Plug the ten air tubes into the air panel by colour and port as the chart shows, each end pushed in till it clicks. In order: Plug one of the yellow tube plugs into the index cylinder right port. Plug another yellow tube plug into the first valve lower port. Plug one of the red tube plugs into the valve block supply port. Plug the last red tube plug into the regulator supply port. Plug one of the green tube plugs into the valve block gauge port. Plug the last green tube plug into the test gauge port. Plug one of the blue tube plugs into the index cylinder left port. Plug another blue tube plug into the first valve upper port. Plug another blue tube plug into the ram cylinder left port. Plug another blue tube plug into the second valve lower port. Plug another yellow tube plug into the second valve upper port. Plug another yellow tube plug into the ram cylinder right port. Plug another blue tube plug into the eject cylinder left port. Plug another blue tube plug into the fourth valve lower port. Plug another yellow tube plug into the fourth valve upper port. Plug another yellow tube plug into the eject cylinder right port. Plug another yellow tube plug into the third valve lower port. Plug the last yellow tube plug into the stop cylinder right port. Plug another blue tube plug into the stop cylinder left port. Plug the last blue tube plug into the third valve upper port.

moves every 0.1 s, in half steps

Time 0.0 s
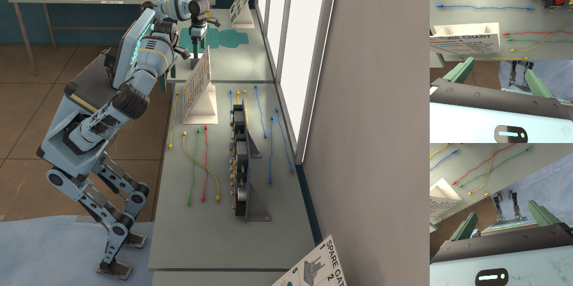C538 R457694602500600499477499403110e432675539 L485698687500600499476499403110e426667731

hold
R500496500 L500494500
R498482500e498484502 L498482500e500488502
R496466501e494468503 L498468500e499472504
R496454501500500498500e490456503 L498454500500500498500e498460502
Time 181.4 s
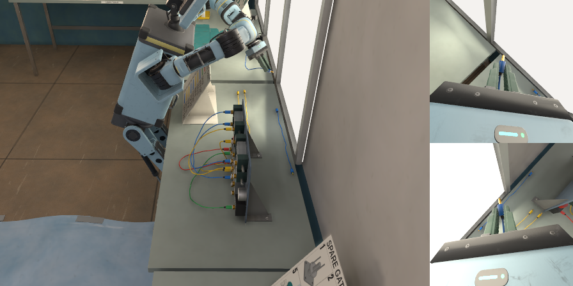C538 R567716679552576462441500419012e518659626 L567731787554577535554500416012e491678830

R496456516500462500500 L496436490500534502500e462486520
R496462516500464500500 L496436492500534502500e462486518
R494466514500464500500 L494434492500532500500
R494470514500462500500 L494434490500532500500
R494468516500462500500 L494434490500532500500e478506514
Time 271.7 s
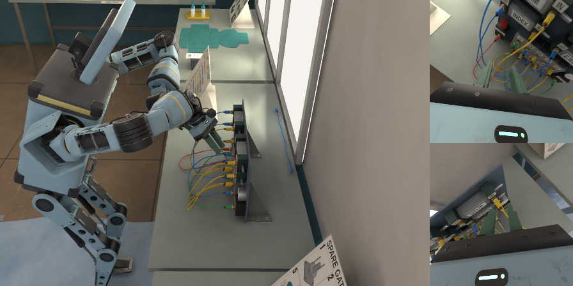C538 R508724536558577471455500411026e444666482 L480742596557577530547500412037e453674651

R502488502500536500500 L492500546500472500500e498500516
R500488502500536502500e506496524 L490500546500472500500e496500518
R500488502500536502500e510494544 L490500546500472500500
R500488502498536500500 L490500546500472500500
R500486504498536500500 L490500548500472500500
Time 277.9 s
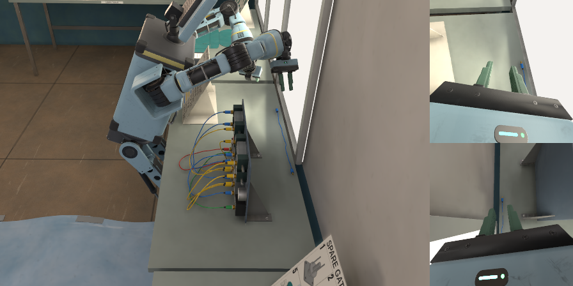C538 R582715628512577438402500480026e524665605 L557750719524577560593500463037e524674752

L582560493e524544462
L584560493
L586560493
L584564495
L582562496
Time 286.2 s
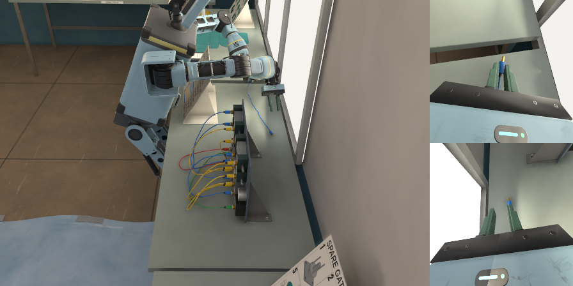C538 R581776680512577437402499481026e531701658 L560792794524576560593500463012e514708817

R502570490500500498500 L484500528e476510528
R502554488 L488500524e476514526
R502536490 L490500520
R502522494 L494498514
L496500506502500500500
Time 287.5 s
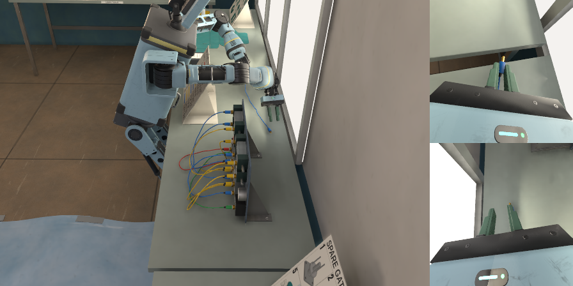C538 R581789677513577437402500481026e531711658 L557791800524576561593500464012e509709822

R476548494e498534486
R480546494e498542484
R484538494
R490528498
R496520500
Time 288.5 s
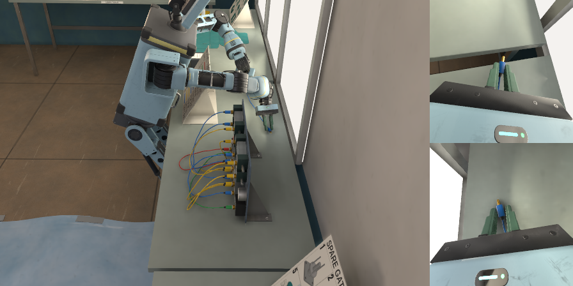C538 R575801676513576437402500480013e530720656 L557791800524576561593500464012e509710822

hold
hold
hold
hold
R500480502 L502480496
R500454506500498500500 L502458492
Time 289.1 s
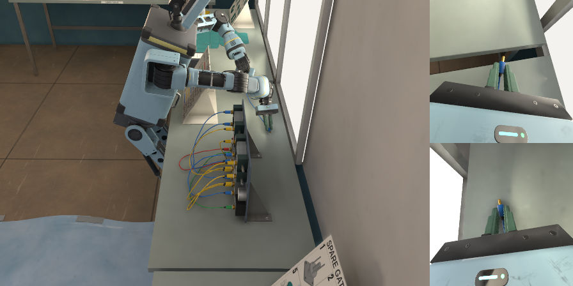C538 R575799676513576437402500480012e530719656 L557790799524576561593500463012e509709823

R498426504500494500500 L504434484500504500500
R494412498500488500500e514428466 L504424476500510500500e496460506
R496400488500480500500e512414452 L508416468500518500500e496452504
R494398480500474502500e508412440 L510414460500524500500e496454502
R494398476500470502500e500414434 L510414454500528500500e496458502
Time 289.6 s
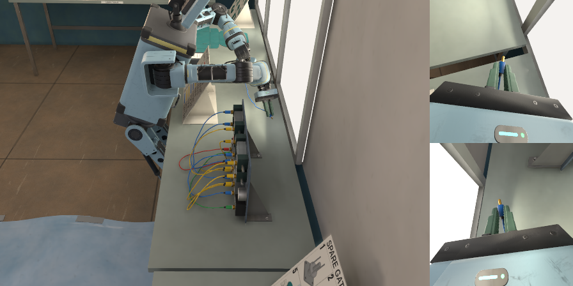C538 R575778675521576439405500468012e533699645 L558772793530576558589500454012e508699824

R494396474500468500500e492414436 L510414454500530502500e496458502
R494394476500470500500e486416438 L512414454500530500500e494456500
R492398476500470502500e480424440 L510416454500530500500e496458496
R492396476500468500500e474428438 L510412454500530500500e494456496
R492398476500468500500e468432436 L510414454500530500500e496478498
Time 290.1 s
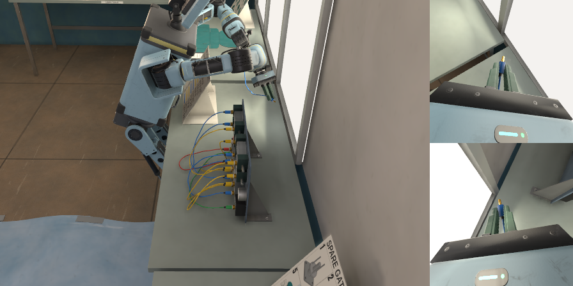C538 R573750668538577448419500441012e529677627 L561748781545576547572500431012e506687824

R492398474498468500500e462436436 L510414452500530500500e496460496
R492398474498466500500e457444432 L510416454500530502500e492450490
R492400472500464500500e451450430 L512412452500530500500e494452490
R490408472500464502500e449460428 L510416452500530500500e494462490
R490408472500464500500e447468430 L510414452500530500500e492462490
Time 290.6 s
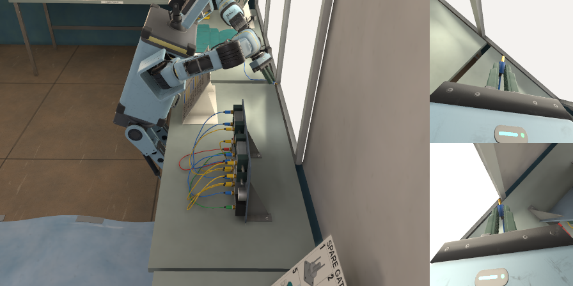C538 R570720660554577465445500416012e517663608 L564722766557576530547500412012e505676822

R490412474500464500500e445476432 L508414452500530500500
R490418474500464500500e448484436 L508414452500528500500
R488420474500462500500e450494438 L508412454498528500500
R488422474500462500500e460512442 L510414452498530500500
R488428474500464500500e466522446 L508418454500530500500
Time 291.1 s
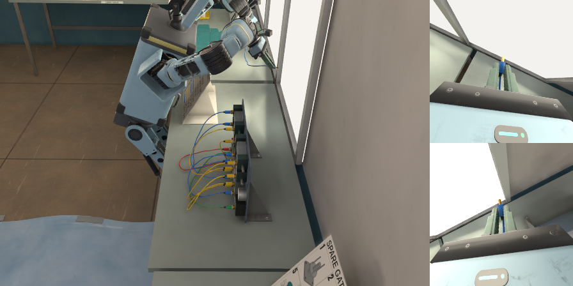C538 R567699654562577484474500403012e503660590 L566701755562577515524499403012e503667818

R490434476500468500500 L508424458500526500500
R492442480500474500500 L506436464500522500500
R494458486500480500500e486512480 L504454474500516500500
R496470492500486500500e498518486 L504468484500512500500
R498486494500492500500 L502482492
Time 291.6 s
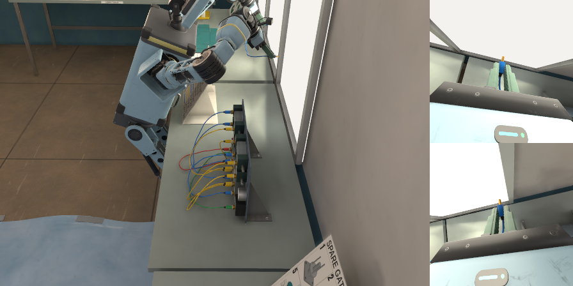C538 R565683649564577500500501400012e498664582 L567683745564577501502500400012e504662813

hold
hold
hold
hold
hold
B499498500
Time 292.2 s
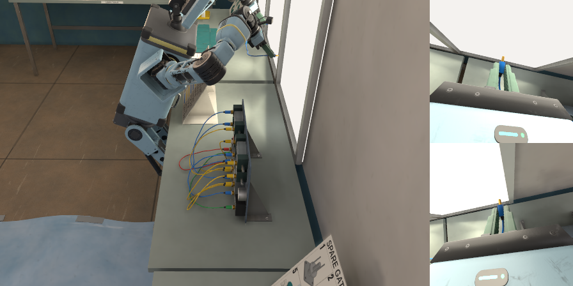C538 R565683649564577501501501400012e498665582 L567682744564577501501500400012e504661813

B497496500
L500500498 B495493500
B493489500
B491486500
B489484500
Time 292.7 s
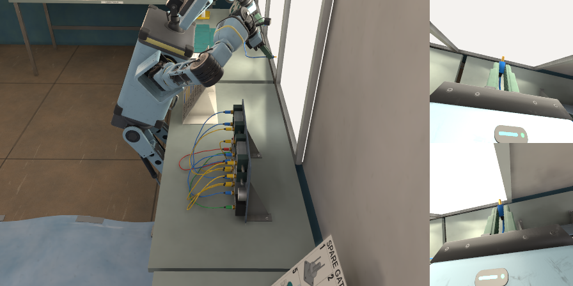C538 R562683644564577501501500400012e495665577 L564682740564577501501500400012e501661808

B487481500
B485478500
B484475500
B482473500
B480471500
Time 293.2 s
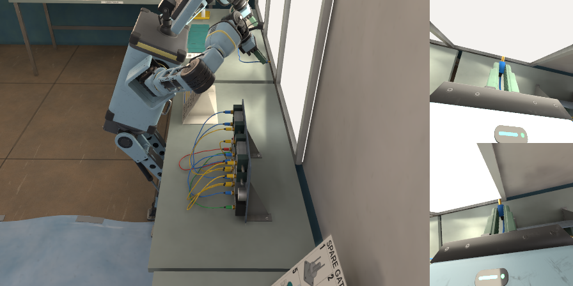C538 R555683633564577501501500400012e487665565 L557682729564577501501500400012e493661796

B479470500
B478468500
B477466500
B476464499
B475463499
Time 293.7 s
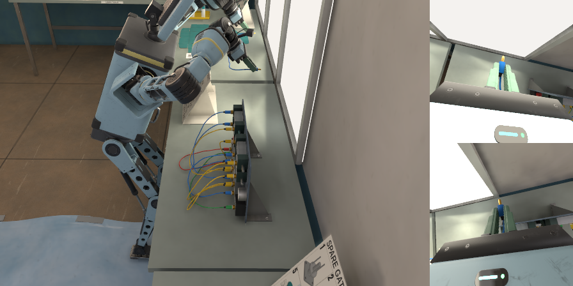C538 R542683614564577501501500400012e474665547 L544682709564577501501500400012e481661778

B475462500
B474461500
B474461500
B474461500
B473461500
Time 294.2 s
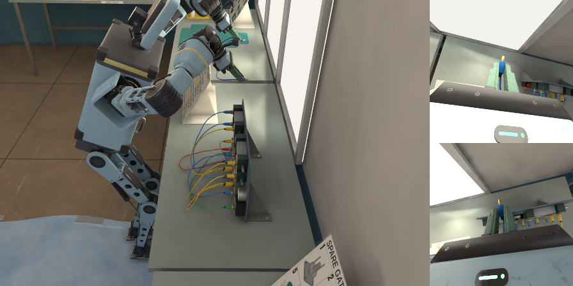C538 R527683592564577501501501400012e460665525 L530682688564577501501500400012e467661756

B473461500
B474461500
B475462500
B475463500
B476464500
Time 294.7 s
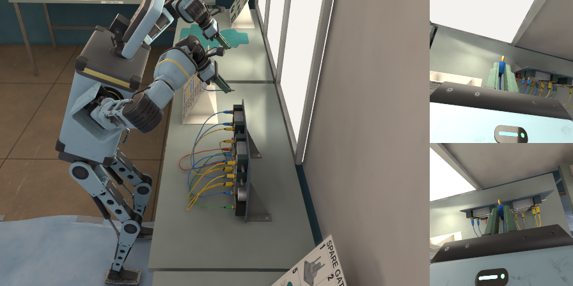C538 R513683571564577501501501400012e446665504 L516682667564577501501500400012e453661735

B477465500
B478467499
B479469499
B480471500
B482473500
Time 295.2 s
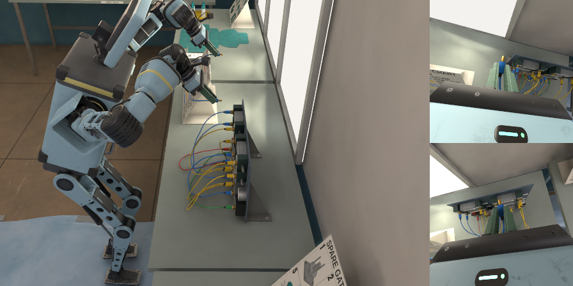C538 R501683553564577501501501400012e434665486 L504682649564577501501500400012e441661718

B484476500
B485478500
B487481500
B489484500
B491486500
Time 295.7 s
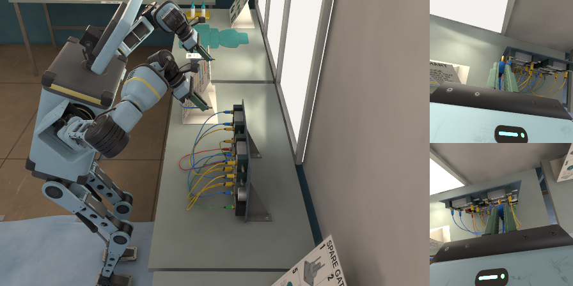C538 R494683541564576501501501400012e427665475 L496682637564577501501500400012e433661706

B493489500
B495492500
B497496500
hold
hold
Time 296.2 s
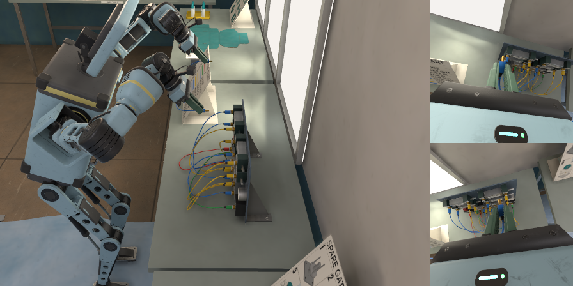C538 R491683538564576501501501400012e424665471 L494682634564577501501500400012e431661702

hold
hold
hold
hold
hold
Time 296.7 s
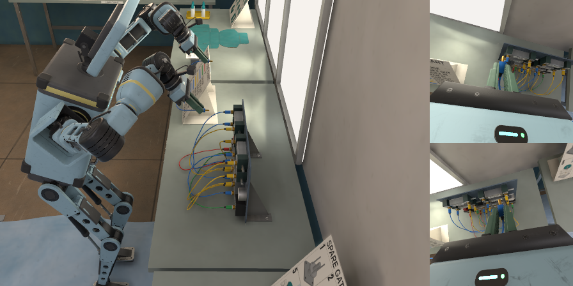C538 R491683538564577501501501400012e424665471 L494682634564577500501500400012e431661703

R500504502 L502502502
R500522506 L504514504
R500544514 L508528506
R500566522 L514542508
R500582528 L518552508
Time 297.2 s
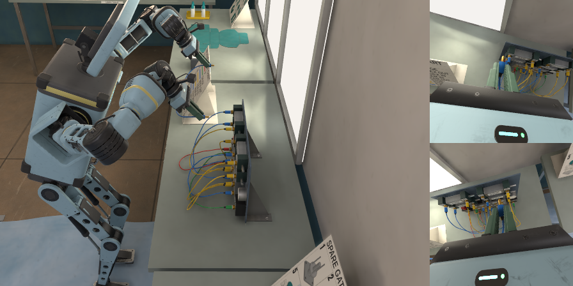C538 R491694542564577501501501400012e426668471 L496689635564577501501500400012e432664704

R500594530e522524506 L516558498
R500600530e524524510 L514558484
R498600530500500500500e530528516 L510554466
R498602532e536534520 L508548456
R498600532e536534522 L505544452
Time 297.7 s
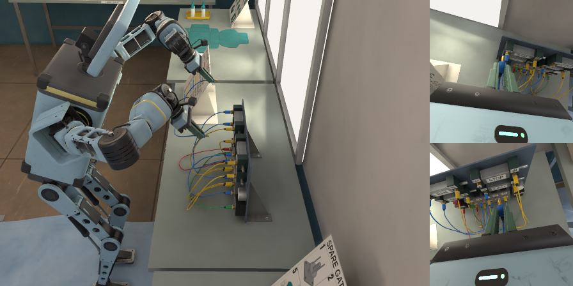C538 R491721550564577501501501400012e434675475 L500704628564577501501500400012e437669701

R500600532500500500500e538536526 L503546450
R498600532e540542530 L503546450
R498600532e540546532 L505544450e528506460
R502602530498500500500e538550532 L505546450500502500500
R508596528e534550534 L505538448
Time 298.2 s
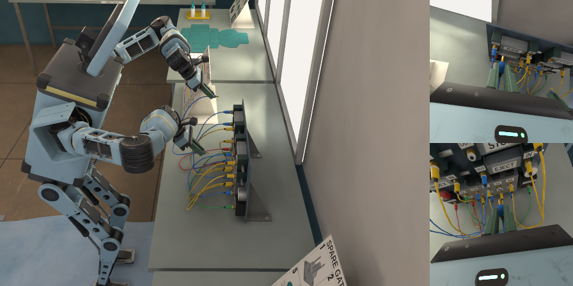C538 R491748559564577501501500400012e444687483 L501716614564577500501500400012e445671690

R520604522e530558530 L503550452
R536594516e524554530 L505542450
R548584507e518548526 L505544450
R552574501e512544518 L503544450
R548558499e508534514 L504538456
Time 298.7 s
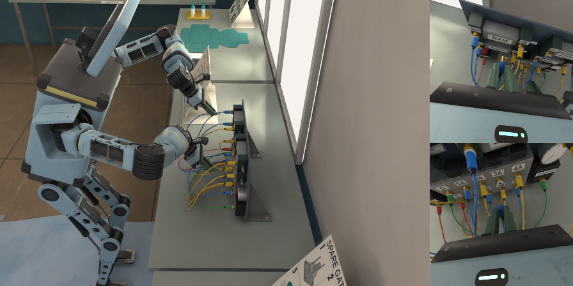C538 R502772562564577500501500400012e451701491 L503728601564577500501500400012e452676677

R538546500e508526516 L504532464
R528530500 L502524474
R516518500 L500518482
L500508490
R502502500
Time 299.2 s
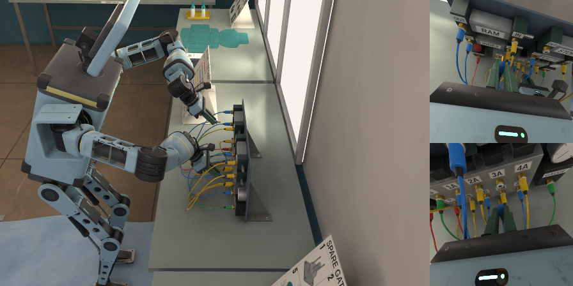C538 R507778562564577501501500400012e452705493 L503733595564577500501500400012e455680671

R500500500
hold
hold
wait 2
R512498494
R522494490
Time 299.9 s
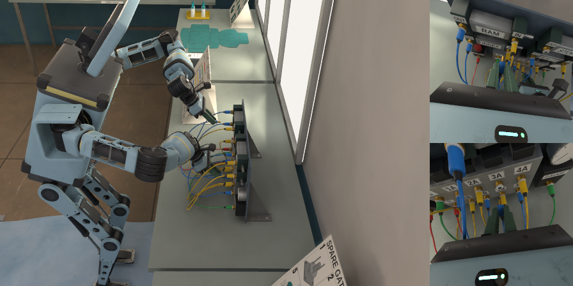C538 R508778561564577501501500400012e452705493 L503733595564577500501500400012e455680671

R526494490
R522496494
R516498498
R512498500
R512500500
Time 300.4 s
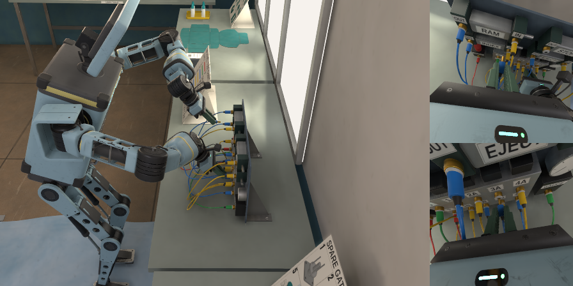C538 R513777560564577501501500400012e452705493 L503733596564577500501500400012e455680671

R512500500
R514500500e504494508
R518498498
hold
hold
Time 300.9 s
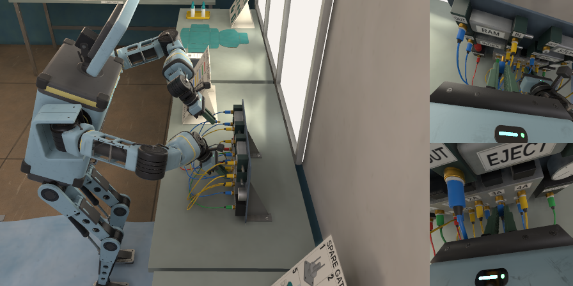C538 R516777560563577501501500400012e453704495 L503733596564577500501500400012e455680671

hold
hold
R518498498500502496500
R528496498500502494500
R534494496500500492500
R538492496
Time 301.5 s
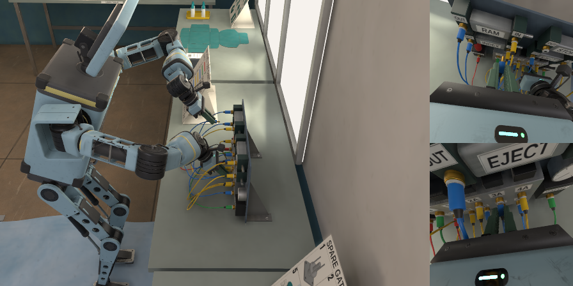C538 R517777560564577501501500400012e453705495 L502733595564577500501500400012e455680671

R540490496500502492500
R540490494
R542490494
R538490496 L508504500500500500500
R522496498500502494500
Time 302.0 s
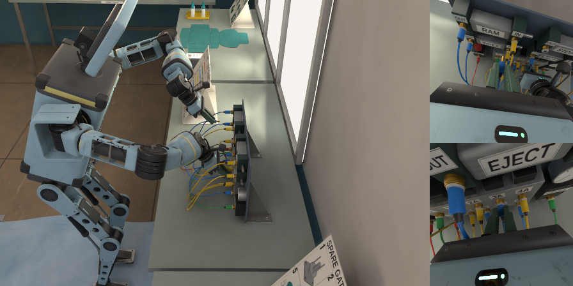C538 R517777560564577501501500400012e453705495 L502732595565576500501500400012e455680671

R504502502500502498500e500496502
R500502504
R500502504
hold
hold
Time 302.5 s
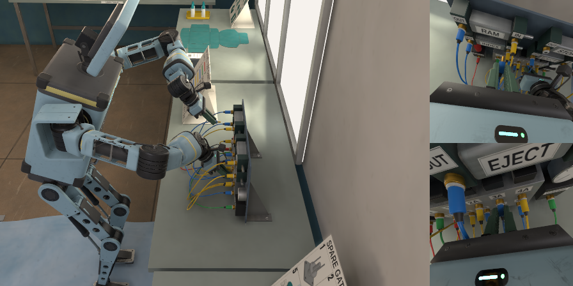C538 R517777560564577500501500400012e453705496 L503733595564577500501500400012e455679671

R500500500
hold
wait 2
R500500500500500500514
hold
hold
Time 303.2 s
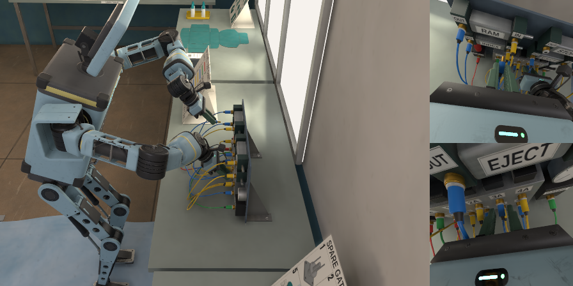C538 R517777560564576501501500400026e453705495 L503733595564577500501500400012e455679671

hold
R500500500 L500500502
R494494502 L504500516
R484484504 L512498536
R472468504 L519494560
R460452500 L525492576
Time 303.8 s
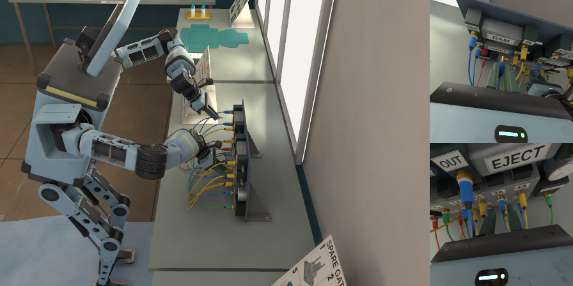C538 R514773561564576501501500400026e452703494 L505733603564577500501500400012e453680677

R448438501e488460476 L520490546e486494536
R440428501e486452478 L510490496
R440424487e478452468 L495492446502498500500
R444424475e470456456 L485496414
R452428459e459456446 L481498400
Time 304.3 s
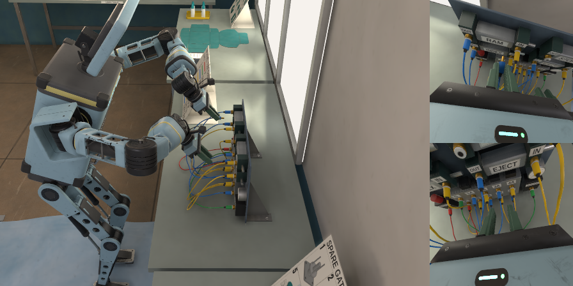C538 R497752557565576501501500400026e447691485 L506731596564577501501500400012e454678673

R457430444 L479496400
R457448430 L479496400
R455476420 L479500400
R459504424 L487506406e497506414
R467522436 L499516418e493508420
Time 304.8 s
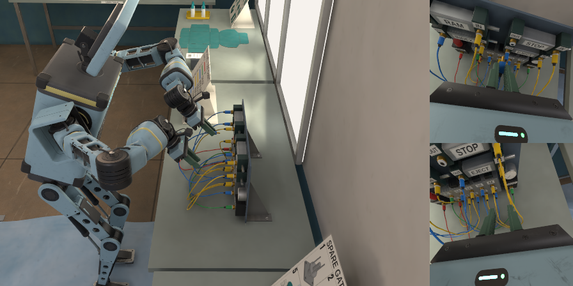C538 R487744540565576501501500400026e430688467 L502731572564577501501500400012e456679647

R476526454 L515526450e497520446
R482520468 L526536482
R490512482 L526532498
L518520500
L508508500
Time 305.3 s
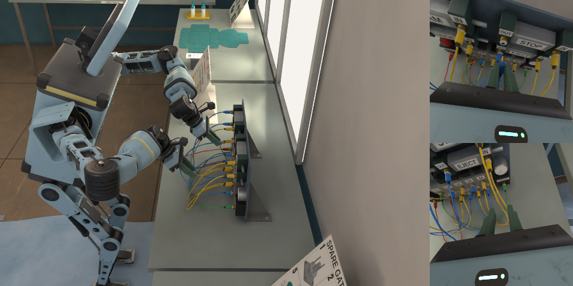C538 R483748532565576501501500400026e423692460 L507738565564577501501500400012e456685640

hold
hold
hold
hold
hold
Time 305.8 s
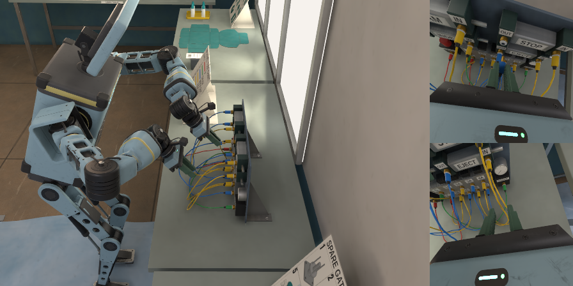C538 R483748532564576500501500400026e423692460 L507738565564577501501500400012e456685640

hold
R502500500
hold
hold
hold
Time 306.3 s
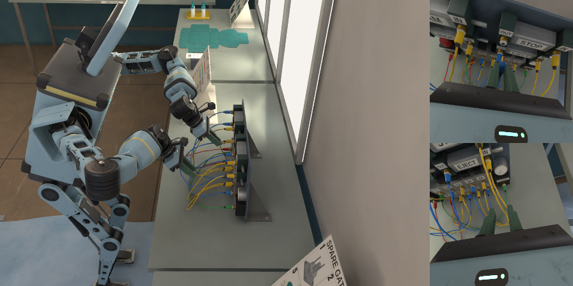C538 R483748532564576500501500400026e423692460 L507738565564577501501500400012e456685640

hold
hold
hold
L512500504
L524498508
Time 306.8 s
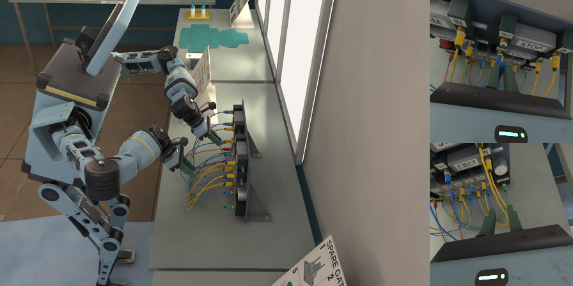C538 R483748532564576501501500400026e423692460 L509738566564577501501500400012e456685640

L526498508
L522500504
L516500502
L512500500
L512500500
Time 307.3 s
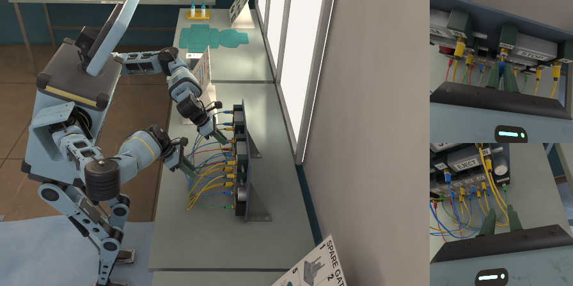C538 R483748532564576500501500400026e423692460 L514738567564577501501500400012e457686640

L512500500
L514498500
L516500500
L516500500
hold
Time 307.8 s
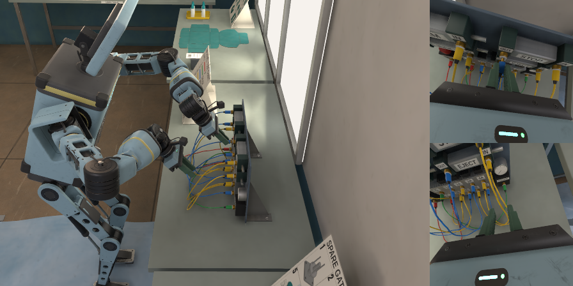C538 R483748532565576500501500400026e423692460 L516738567563577501501500400012e456687639

hold
hold
L520500504500502494500
L530498508
L538498510498500494500e500496502
